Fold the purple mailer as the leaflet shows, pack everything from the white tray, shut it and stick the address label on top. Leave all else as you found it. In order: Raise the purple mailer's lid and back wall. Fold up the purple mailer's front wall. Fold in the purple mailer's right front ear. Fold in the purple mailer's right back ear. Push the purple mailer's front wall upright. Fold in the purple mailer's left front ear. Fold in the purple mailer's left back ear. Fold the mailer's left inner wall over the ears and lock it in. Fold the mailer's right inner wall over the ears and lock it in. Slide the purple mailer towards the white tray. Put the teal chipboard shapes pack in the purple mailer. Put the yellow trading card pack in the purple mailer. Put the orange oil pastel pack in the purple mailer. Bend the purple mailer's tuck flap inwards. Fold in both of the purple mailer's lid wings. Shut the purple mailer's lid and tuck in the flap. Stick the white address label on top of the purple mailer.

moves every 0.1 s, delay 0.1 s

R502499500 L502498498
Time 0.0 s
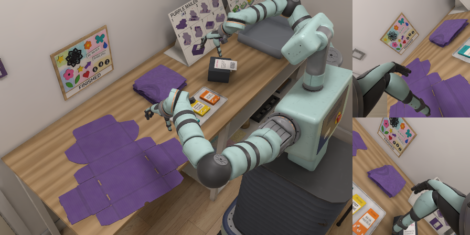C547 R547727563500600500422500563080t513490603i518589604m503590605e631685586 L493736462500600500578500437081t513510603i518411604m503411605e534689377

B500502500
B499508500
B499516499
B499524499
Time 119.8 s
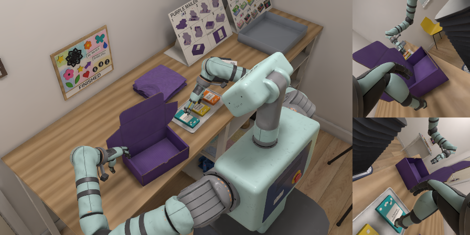C547 R527768515487599511437500422071t513497604i518581605m504581605e615737512 L457762434511598514437517424064t512499604i518423606m503423606e459736345

R487535509
R487539510500501500500
R490536508
R495529503
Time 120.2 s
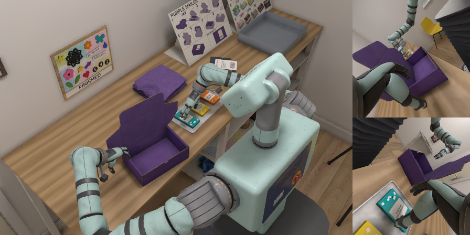C547 R522782518487599510437500423071t513497604i518581605m504581605e608744508 L457762434511598514437518424064t512499604i518423606m503423606e459736345

R499521500
R501511499
R501502499501500501500
hold
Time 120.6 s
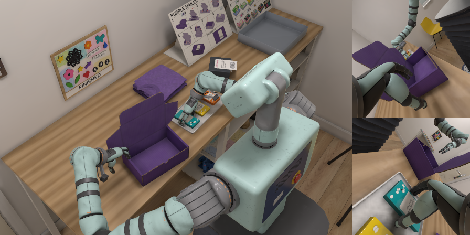C547 R521791518487599511437500423071t513497604i518581605m504581605e607747506 L457762434511598514437518424064t512499604i518423606m503423606e459736345

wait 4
R501498500
hold
hold
hold
Rt500507500i500494500m499494500
Rt500512500i500488500m499488500
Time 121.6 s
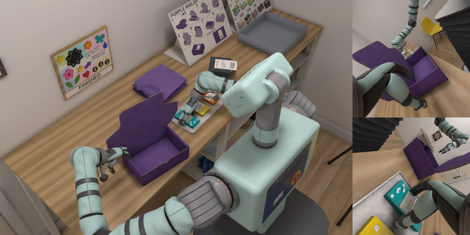C547 R521790519486598511437500423071t513497604i518581605m504581605e607747506 L457762434511598514437518424064t512499604i518423606m503423606e459736345

Rt500513500i500488500m500488500
Rt500502500i500499500m500499500
Rt500506500i500498500m501500500
Rt500510500i499495500m500499500
R501492499t500512500i499493500m500496500
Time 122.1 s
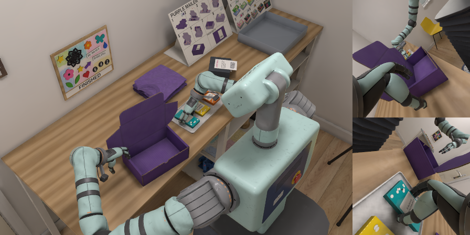C547 R521790519486598511437500423053t513507604i518572605m504573605e607747506 L457762434511598514437518424064t512499604i518423606m503423606e459736345

R502479498500501500500i499492500m500495500
R507470490500503500500t501511499m500495499
R516467478500507500500i500492499
R522468469500510500500e532493501
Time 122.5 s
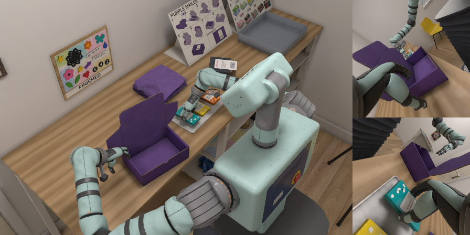C547 R523781516487598512434500425051t513508605i517571605m503572605e614743508 L457762434511598514437518424064t512499604i518423606m503423606e459736345

R523469466500510500500e530493500
R515472463499509500500e520493500
R503478457499509500500e505496501
R488485457499507500500e486502502
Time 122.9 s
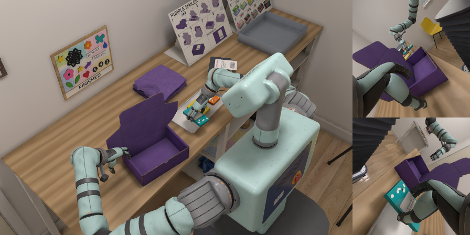C547 R531769501489598514423501436051t513508604i518571605m503571605e623740508 L457762434511598514437518424064t512499604i518423606m503423606e459736345

R472491463e466507502
R463494468e455509500
R460496469e452508497
R461497469e452508493
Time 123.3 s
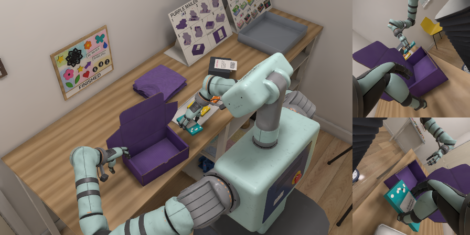C547 R518766485490598514420500439051t513508604i518571605m503571605e605743508 L457762434511598514437517424064t512499604i518423606m503423606e459736345

R461498469
R461498469
R461498470
R461499470e456502481
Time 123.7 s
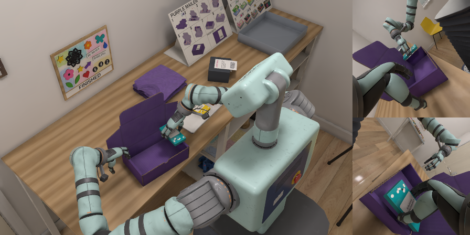C547 R501766471490599514421501439051t513508604i518571605m503571605e584745503 L457762434511598514437518424064t512499604i518423606m503423606e459736345

R460499470t499511499i500493500e457501478
R462502470e460500476
R464507472e465501474
R474507479
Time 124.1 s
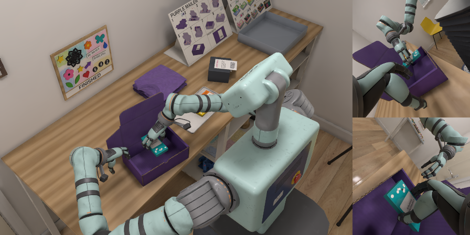C547 R483767458490599514421501439051t512508604i518571605m503572605e567744493 L457762434511598514437518424064t512499604i518423606m503423606e459736345

R489504491
R499500499
hold
hold
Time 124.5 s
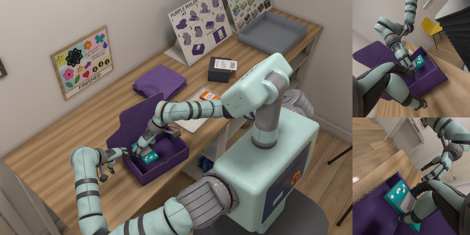C547 R478769454490598514421500439051t512508604i518571605m503572605e564745491 L457762434511598514437518424064t512499604i518423606m503423606e459736345

hold
R500518500
R500537501t501511499m500496500
R501542502
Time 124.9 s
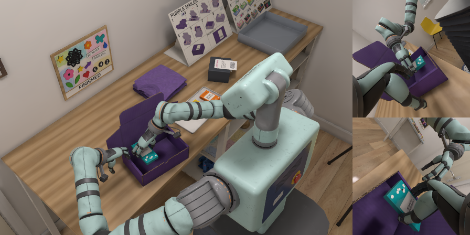C547 R477775454490598514421500439051t512508604i518571605m503572605e566748489 L457762433511598514437518424064t512499604i518423606m503423606e459736345

R502539501500499500500
R502528500
R501517500
R501507500
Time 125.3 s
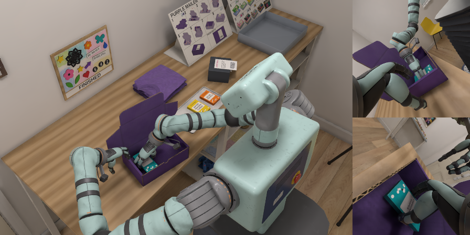C547 R477790455490599514421500439051t512508604i518571605m503572605e569753485 L457762434511598514437518424064t512499604i518423606m503423606e459736345

R502501500
hold
hold
R501499500t501508500i500495500m500497500
Rt500503500i500498500m500499500
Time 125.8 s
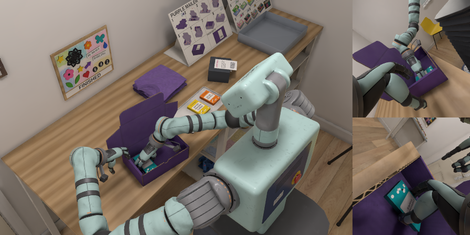C547 R477791455489598514421500438051t512507604i518571605m503572605e569753485 L457762434511598514437518424064t512499604i518423606m503423606e459736345

R501498500t500499500i500501500m500501500
R501495500t500499500i500502500
R501483500t500498500i500502500m500502500
R502468500t500498500i500502500m500503500
R502456500t500494500i500505500m500506500
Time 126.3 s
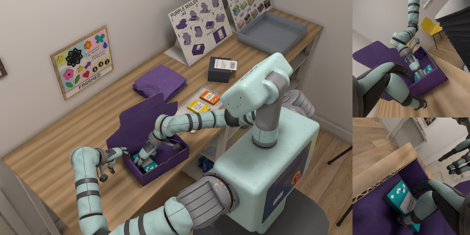C547 R478784455490598514421500439056t512505604i518573605m503574605e568751487 L457762434511598514437518424064t512499604i518423606m503423606e459736345

R504450502t500495500m500504500
R517458513t501497500i500503500m500502500e505487518
R531471525
R539485532500498500500
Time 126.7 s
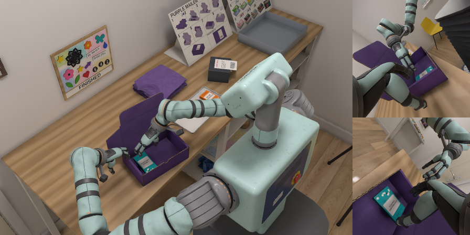C547 R484767460489598514421500439064t513501604i518577605m503578605e571745496 L456762433511598514437518424064t512499604i518423606m503423606e459736345

R542496536500497500500
R543500537500497500500
R542501537500496499500e545499517
R542501537499496499500e545498513
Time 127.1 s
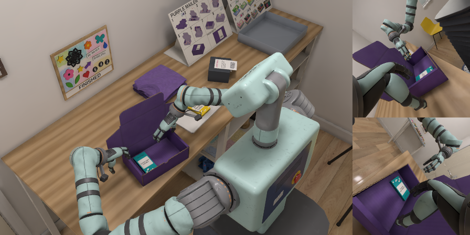C547 R502766476488598514424500435064t513501604i518577605m503578605e590744505 L457762434511598514437518424064t512499604i518423606m503423606e459736345

R542501537500497499500e545495511
R542501537500497499500e545493509
R542501537500497499500
R542501537500497500500
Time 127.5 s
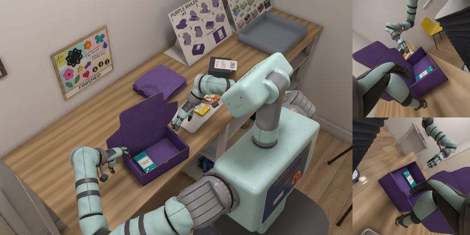C547 R520767492488598513428500431064t513501604i518577605m503578605e610741509 L457762434511598514437518424064t512499604i518423606m503423606e459736345

R540501538500496500500
R530502543500496499500e523491502
R517503549500497499500
R510503553500496499500
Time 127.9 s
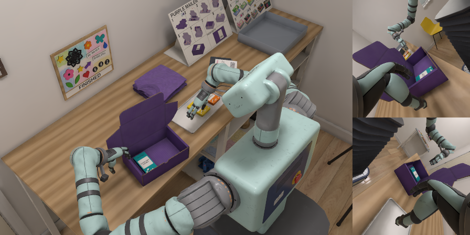C547 R532768511487598511432499427064t513501604i518577605m503578605e621737511 L457762434511598514437518424064t512499604i518423606m503423606e459736345

R507503554501496500500
R507503554501496500500
R508502550501497500500
R505501530501498500500
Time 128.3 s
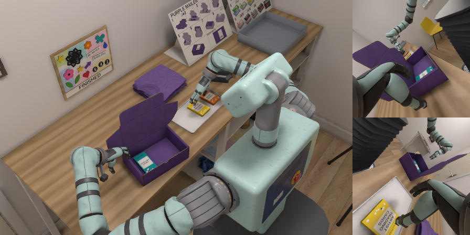C547 R535769535486598510436499423064t513501604i518577605m503578605e616733514 L457762434511598514437518424064t512499604i518423606m503423606e459736345

R502500509
hold
hold
R500517499t500498500i500502500m500502500
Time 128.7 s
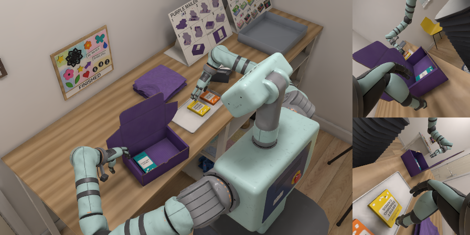C547 R535770537486598511437500422064t513501604i518577605m503578605e615733514 L457762434511598514437518424064t512499604i518423606m503423606e459736345

R501535499t500492500i500508500m500508500
R502538499t500492500m500509500
R501532499501501499500i500506500
R501526498
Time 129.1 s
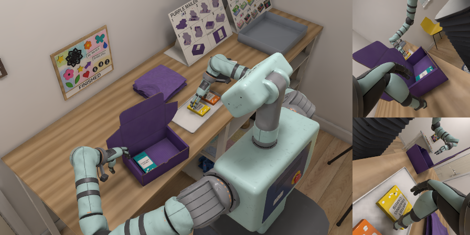C547 R536785537487599511436500423080t513493604i518586605m503586605e613740510 L457762434511598514437518424064t512499604i518423606m503423606e459736345

R501519498
R501509499
R501502499
hold
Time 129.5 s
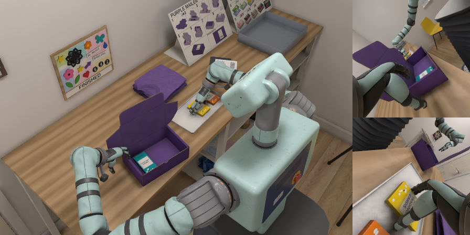C547 R536791537487599512436501423080t513493604i518586605m503587605e612742509 L457762434511598514437518424064t512499604i518423606m503423606e459736345

hold
Rt500503500i500499500m500497500
Rt500509500i500493500m500492500
Rt500512500i500489500m500488500
Rt500511500i500489500m500488500
Rt500501500i500499500m500499500
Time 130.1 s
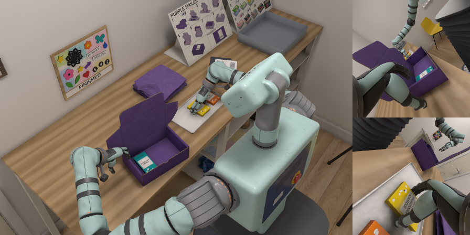C547 R536791537487599512436501423064t513502605i518578605m503578605e612742509 L457762434511598514437518424064t512499604i518423606m503423606e459736345

Rt500505501i500499501m501500500
Rt500510501i500497501m500499500
Rt500512501i500495501m500497500
R500497499t500510500i500494500m500496500
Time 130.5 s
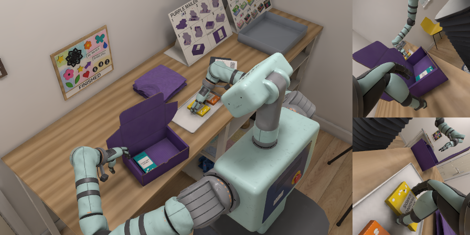C547 R536791537487599511436501423062t513504605i517578606m503578605e612742509 L457762434511598514437518424064t512499604i518423606m503423606e459736345

R500486497
R500474493500501500500
R501472478500504500500
R501475461500506501500
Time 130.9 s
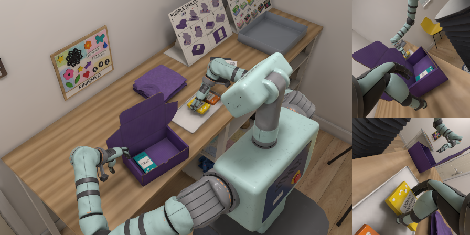C547 R536783532488599512434501425061t513503605i518578606m503578605e617740510 L457762434511598514437518424064t512499604i518423606m503423606e459736345

R501476454500507501500e523501494
R501476453499507500500
R499478453499507500500
R496480453499507500500
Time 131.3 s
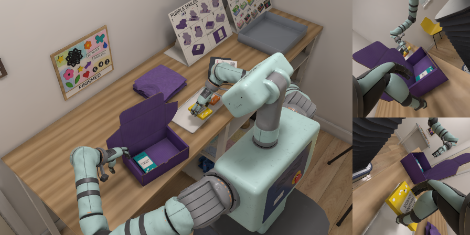C547 R536773512489598514426501432061t513503605i518578606m503578605e626739508 L457762434511598514437518424064t512499604i518423606m503423606e459736345

R491481453499507500500
R485484454499507501500e486505501
R474489459e471511501
R465493465e458511501
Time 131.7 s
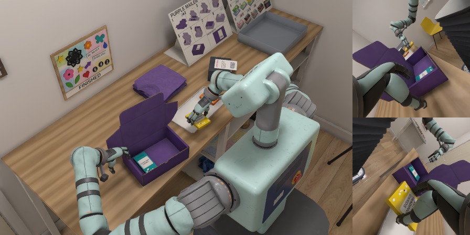C547 R529767493490598515420501439061t513503605i518578606m503578605e620740509 L457762434511598514437518424064t512499604i518423606m503423606e459736345

R461495468e453509499
R460496469e452508496
R460497469e451508493
R460499470e452507490
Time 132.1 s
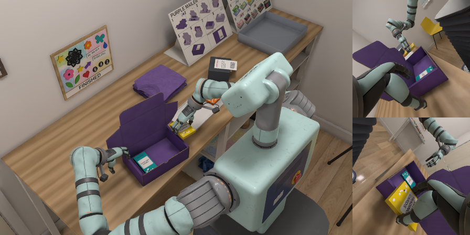C547 R511766479490599514420501439061t513503605i518578606m503578605e599744507 L457762434511598514437517424064t512499604i518423606m503423606e459736345

R462504471e456508485
R467508474
R481506484
R494501495
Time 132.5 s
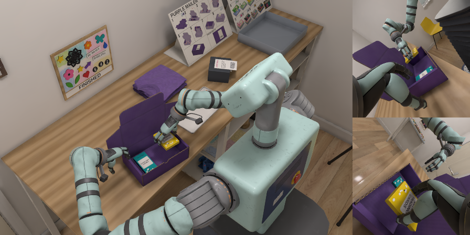C547 R497769469490599514420501439061t513503605i518578606m503578605e584746502 L456762433511598514437518424064t512499604i518423606m503423606e459736345

hold
hold
R502499501500501500500
R501499500
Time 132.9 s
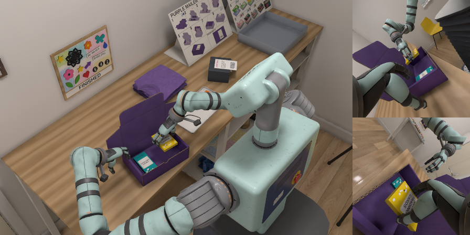C547 R497769469490599514420500440061t513503605i518578606m503578605e584747502 L457762434511598514437518424064t512499604i518423606m503423606e459736345

R501509500
R501527501
R501538501
R501541501500499501500
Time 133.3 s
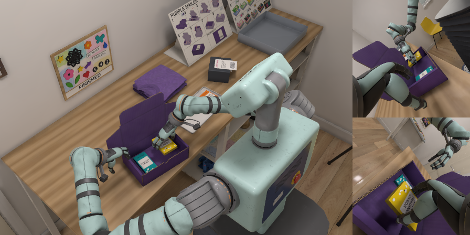C547 R497779469490599514420501440061t513503605i518578606m503578605e587751498 L457762434511598514437518424064t512499604i518423606m503423606e459736345

R501534501
R501523500e504511489
R501512500e501507492
R501503500
